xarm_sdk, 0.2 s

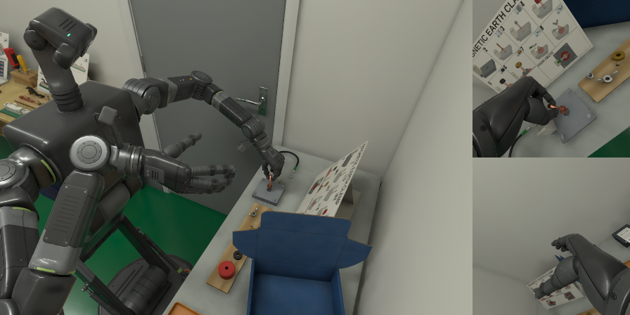R 423 -16 565, 40 90 -13, 90 -42 -14, 96, tips 15 -12 123, 21 106 124, 4 106 125, -13 107 122, -28 104 102. L 409 429 94, 0 1 -100, -98 18 0, 0, tips 15 -35 124, 16 -55 125, 6 -44 65, -10 -43 58, -22 -41 53. Base. Camera 678 -413 962, -34 67 -66, 89 45 0
right.set_servo_cartesian([423.5, -16.3, 564.9, -134.8, -79.0, 20.2])
right.set_gripper_position(850)
right.move_thumb(14.9, -12.1, 123.1)
right.move_index(21.1, 105.6, 124.2)
right.move_middle(3.9, 106.3, 125.3)
right.move_ring(-12.5, 106.7, 121.6)
right.move_little(-28.2, 104.3, 102.2)
left.set_servo_cartesian([409.0, 429.1, 94.2, 180.0, 0.4, -100.2])
left.set_gripper_position(0)
left.move_thumb(15.2, -35.3, 124.2)
left.move_index(16.1, -55.2, 125.4)
left.move_middle(6.3, -44.2, 65.2)
left.move_ring(-10.2, -42.6, 57.8)
left.move_little(-21.6, -41.2, 52.7)
base.move(0.0, 0.0, 0.0)

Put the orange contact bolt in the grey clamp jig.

right.set_servo_cartesian([423.5, -15.9, 564.9, -134.9, -79.0, 20.2])
right.move_thumb(14.9, -12.0, 123.1)
left.set_servo_cartesian([407.3, 430.4, 80.0, 179.4, 1.3, -100.2])
left.set_gripper_position(5)
left.move_thumb(16.2, -42.6, 122.3)
left.move_index(17.3, -48.2, 123.2)
left.move_middle(6.3, -44.4, 65.4)
left.move_ring(-10.6, -42.1, 58.1)
left.move_little(-21.1, -40.6, 53.2)
